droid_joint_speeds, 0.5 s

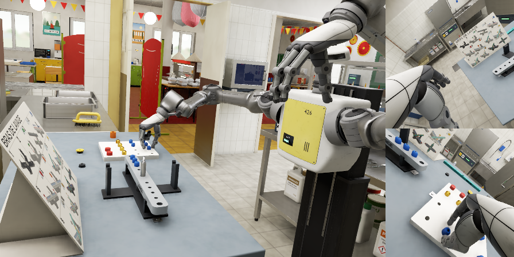R joints 41 84 -47 122 56 -58 53, 612 -386 36, 0 0 -100, 100 9 0, 12, tips 15 31 134, 17 73 135, 7 47 80, -11 43 71. L joints 65 88 -14 111 91 -103 40, 539 437 386, 0 0 -100, -100 0 0, 104, tips 9 10 133, 25 -112 135, 7 -113 135, -11 -113 131. Torso joints 648. Base. Camera 964 911 440, -39 -89 -23, -92 38 9

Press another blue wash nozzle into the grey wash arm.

[0.00, 0.00, 0.00, 0.00, 0.00, 0.00, 0.00, 0.95, 0.001, 0.007, 0.000, 0.001, -0.010, 0.000, 0.000, 0.000, 0.000, 0.000, 0.000, 0.000, 0.00, 0.00, 0.00, 0.00, 0.00, 0.00, 0.00, 0.00, 0.000, 0.000, 0.000, 0.000, 0.000, 0.000, 0.000, 0.000, 0.000, 0.000, 0.000, 0.000, 0.000, 0.000, 0.000, 0.000]
